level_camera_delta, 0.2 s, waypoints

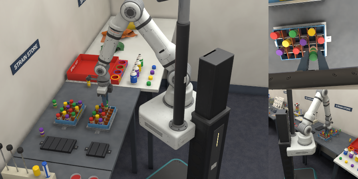R -204 1087 1454, -1 100 0, 22 0 98, 21. Base. Camera 1190, -2 57 82, 100 4 0

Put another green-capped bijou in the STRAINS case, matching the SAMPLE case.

R500501500500500500492
